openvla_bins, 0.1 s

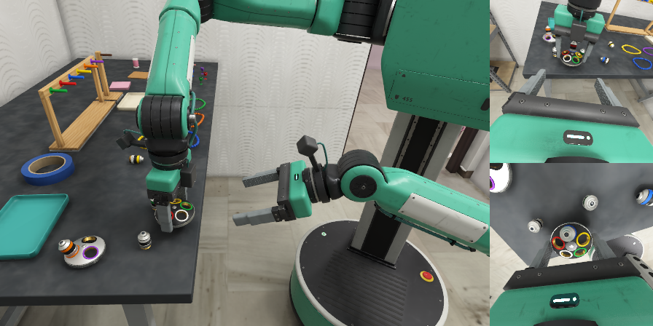R -143 97 614, -5 83 56, 16 -55 82, 79. L 1 68 568, -92 23 32, 15 -55 82, 100. Camera 471, 4 -83 -56

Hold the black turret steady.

128 132 130 128 128 128 162 128 128 128 128 128 128 232
